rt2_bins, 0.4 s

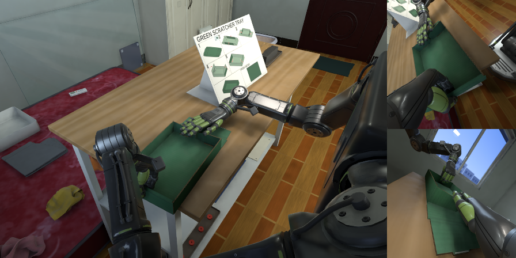R 485 -167 758, 6 53 -85, 33 79 51, 29, tips 51 105 74, 26 143 96, 4 154 102, -18 146 96, -40 124 84. L 483 149 810, -2 28 -96, -10 96 28, 5, tips 15 -35 123, 19 -55 123, 4 -56 123, -12 -57 120, -28 -58 109. Base. Camera 131 437 1384, 43 -65 -63, -83 -56 0

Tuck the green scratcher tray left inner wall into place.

0 128 128 128 128 128 128 179 128 128 128 128 128 128 128 128 128 128 127 129 128 127 129 128 127 123 147 130 128 255 126 138 132 128 124 130 128 124 130 128 126 128 128 128 128 128 128 128
